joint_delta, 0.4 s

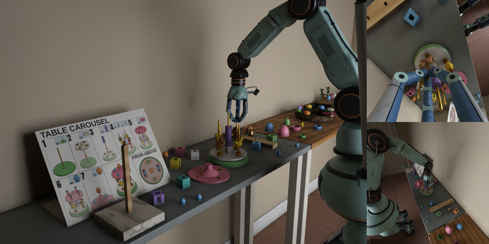R joints 13 17 107 4 48 -123, 436 -97 975, 0 2 -100, -30 95 2, 1, tips 0 -8 145, 7 4 146, -8 4 146. Torso joints 265. Base. Camera -99 1247 1354, 50 -83 -26, -86 -51 -2

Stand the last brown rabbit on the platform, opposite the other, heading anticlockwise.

R499510505501485499499t500507496i490495494m511493493
